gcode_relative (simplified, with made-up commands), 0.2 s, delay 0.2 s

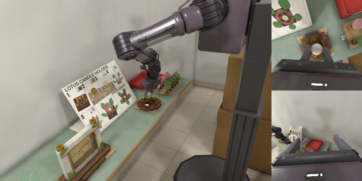R 311 -531 397, 81 57 -12, 56 -82 -13, 110. L 420 62 90, 31 -14 -94, -42 -91 0, 37. Base. Camera -143 983 713, 51 -71 -48, -84 -54 -9

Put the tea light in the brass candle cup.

T2 G91 G1 X0.0 Y0.0 Z0.0 A0.0 B0.0 C0.0 S33.3
